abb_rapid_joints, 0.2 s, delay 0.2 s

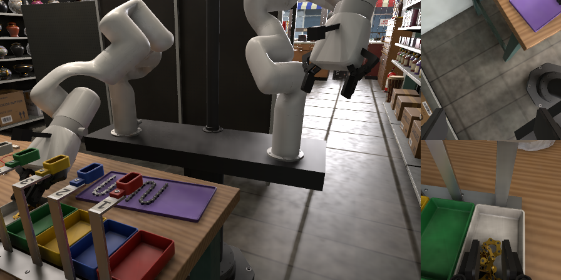R joints 72 59 -64 124 -26 -36 73, 663 -122 48, 82 9 -57, 10 -99 0, 24. L joints -44 -46 7 149 30 69 -81, 353 430 247, 36 -20 -91, -56 -83 -4, 89. Camera 1024 423 362, -87 -34 -35, -36 93 0
T_ROB_R: MoveAbsJ [71.9,58.6,-63.6,123.7,-26.1,-36.0,72.8], vmax, fine, tool0;
T_ROB_R: g_MoveTo 23.8;
T_ROB_L: MoveAbsJ [-43.5,-46.1,7.5,149.2,29.9,68.9,-81.2], vmax, fine, tool0;
T_ROB_L: g_MoveTo 89.0;

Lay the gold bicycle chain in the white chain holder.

T_ROB_R: MoveAbsJ [73.0,57.6,-64.3,125.1,-26.3,-36.0,72.5], vmax, fine, tool0;
T_ROB_R: g_MoveTo 23.7;
